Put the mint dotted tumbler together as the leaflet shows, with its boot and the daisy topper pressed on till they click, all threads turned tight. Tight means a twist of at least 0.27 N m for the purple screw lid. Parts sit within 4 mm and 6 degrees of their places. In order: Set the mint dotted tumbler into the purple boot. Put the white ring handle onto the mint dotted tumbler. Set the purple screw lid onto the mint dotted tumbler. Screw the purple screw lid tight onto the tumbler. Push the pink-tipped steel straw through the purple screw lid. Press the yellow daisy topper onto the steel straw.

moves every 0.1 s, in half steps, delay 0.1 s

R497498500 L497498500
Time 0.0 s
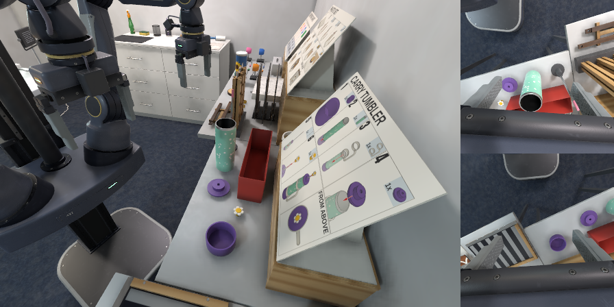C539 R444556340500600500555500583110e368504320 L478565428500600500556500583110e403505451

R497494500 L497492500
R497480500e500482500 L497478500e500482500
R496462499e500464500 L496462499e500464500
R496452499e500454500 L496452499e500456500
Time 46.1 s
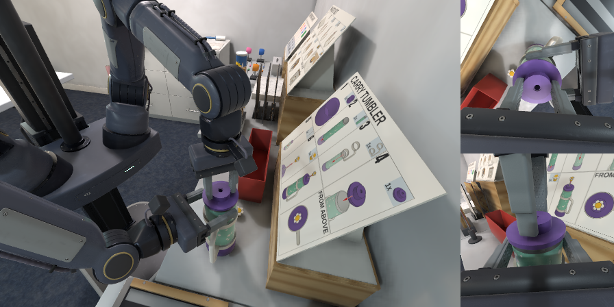C539 R502597331578514561561500421073e406528293 L501589329499600500407499464042e450506384

L500500503500500500490
hold
hold
hold
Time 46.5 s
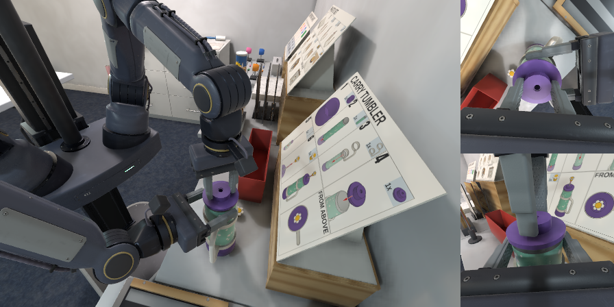C539 R502597331578514561561500421073e406528293 L501589329499600500407499464042e450506384

hold
L499500502501522498500
L499500502501548498500
L500500503500576500500
L500502503500596500500
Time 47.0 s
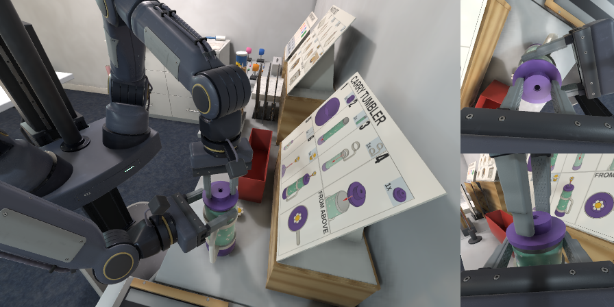C539 R502597331578514561561500421073e406528293 L500589329499600500401500486042e451506385

L500502503500606500500
L500502503498606499500
L500502503498606499500
L500502503498610499500
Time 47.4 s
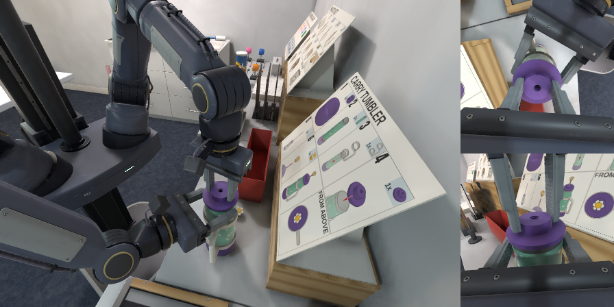C539 R502597331578514561561500421073e407528293 L500589329499600500419499559042e455506388

L500502503501610498500
L502502501498608499500
L502502501498606499500
L502502501498606499500
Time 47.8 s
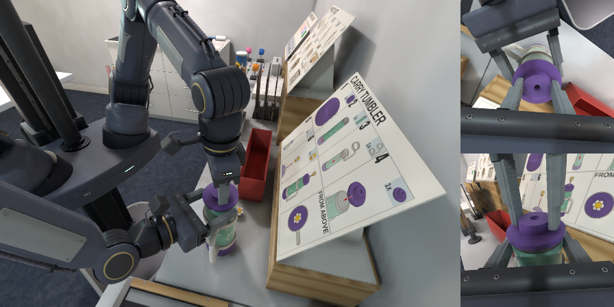C539 R503597331578514560561500421073e406528293 L500589329500600500485500599042e460506392

L502502501498606499500
L502502501498606499500
L500502500498608499500
L500502500500606500500
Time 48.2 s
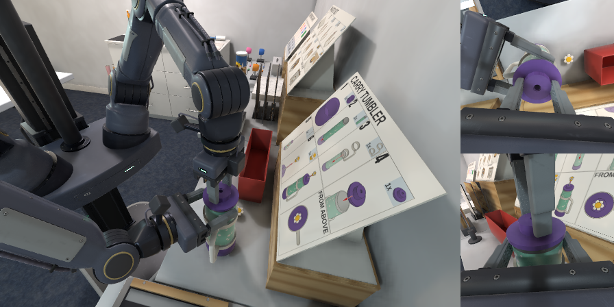C539 R503597331578514560561500421073e407528293 L500589329500600500560500580042e464507395

L500502500500608500500
L500502500498608499500
L500502500498606499500
L500502500500606500500
